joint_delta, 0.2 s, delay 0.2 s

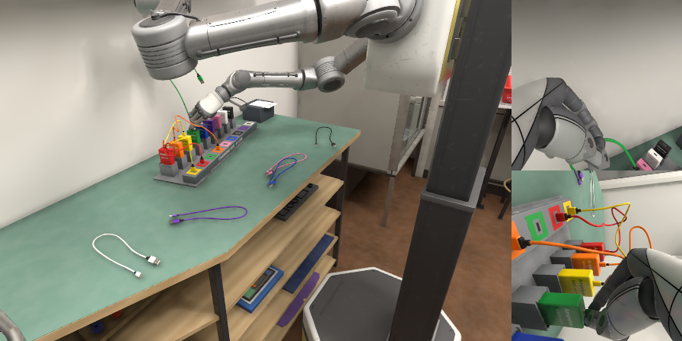R joints 46 10 -46 73 62 -37 -82, 739 136 942, 69 31 -66, -33 94 10, 0, tips 17 44 134, 18 59 135, 7 49 68, -11 46 60. L joints 62 56 -47 100 74 -54 60, 747 151 1209, -6 -57 -82, -99 11 0, 0, tips 19 -47 124, 19 -58 125, 7 -48 67, -11 -47 60. Torso joints 848. Base. Camera -154 916 1373, 54 -69 -48, -80 -59 -4

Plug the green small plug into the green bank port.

R501498499493505501496500t503535481i508466479m500500500r500500500 L499501501499502500498500t505467477i507531475m500500500r500500500 B500500500
